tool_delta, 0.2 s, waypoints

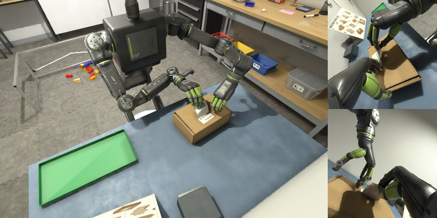R 151 608 585, 41 62 -67, 32 -78 -53, 0, tips 15 41 123, 21 50 124, 5 53 124, -12 48 120, -27 50 110. L 255 641 612, 11 99 9, 77 -14 63, 71, tips 15 -4 125, 21 -90 126, 4 -89 126, -12 -90 122, -27 -88 110. Base. Camera 760, -3 74 67, 100 4 0

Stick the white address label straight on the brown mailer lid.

R500500500500500500501t503515494i499491496m500493496l500500500 L523515504500500500501t500500500i500500500m500500500r500499500l500496499 B500500500
